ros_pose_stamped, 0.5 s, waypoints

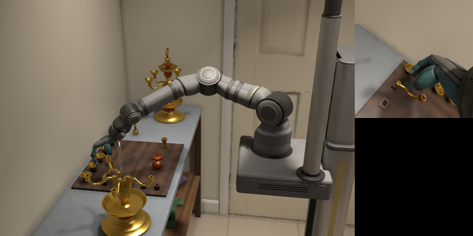R 669 121 92, 0 23 -97, 100 0 0, 22, tips 13 22 105, 17 56 106, 4 56 105. Base. Camera 146 1336 857, 17 -89 -42, -98 -18 -2
pose: {position: {x: 0.6694, y: 0.1208, z: 0.0915}, orientation: {x: -0.702, y: -0.702, z: -0.082, w: 0.083}}
gripper: {position: 0.0218}
thumb: {thumb_x: 0.0130, thumb_y: 0.0220, thumb_z: 0.1051}
index: {index_x: 0.0174, index_y: 0.0563, index_z: 0.1056}
middle: {middle_x: 0.0037, middle_y: 0.0565, middle_z: 0.1053}
base: {forward: 0.0000, left: 0.0000, turn_left: 0.000}

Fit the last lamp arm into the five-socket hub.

pose: {position: {x: 0.6605, y: 0.1319, z: 0.0463}, orientation: {x: -0.702, y: -0.702, z: -0.082, w: 0.083}}
gripper: {position: 0.0213}
thumb: {thumb_x: 0.0131, thumb_y: 0.0220, thumb_z: 0.1050}
index: {index_x: 0.0174, index_y: 0.0563, index_z: 0.1055}
middle: {middle_x: 0.0038, middle_y: 0.0562, middle_z: 0.1053}
base: {forward: -0.0002, left: 0.0000, turn_left: 0.000}
